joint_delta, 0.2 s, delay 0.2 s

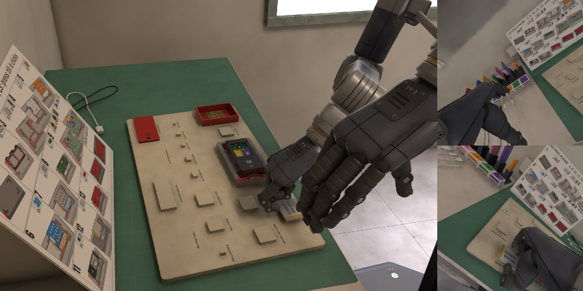R joints 4 18 -57 95 -14 -82 53, 432 24 820, -1 0 -100, 100 1 -1, 23, tips 16 21 106, 17 73 107, 6 43 74, -10 40 66, -21 39 60. L joints 26 40 -15 114 18 -115 2, 477 261 1049, 0 0 -100, -100 0 0, 96, tips 15 12 123, 21 -106 124, 4 -106 125, -13 -107 122, -28 -104 102. Torso joints 605. Base. Camera 720 571 1350, -23 -81 -54, -96 27 0

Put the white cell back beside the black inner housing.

R503494499495497511497499t500500500i500500500m500500500r500500500l500500500 B500500500
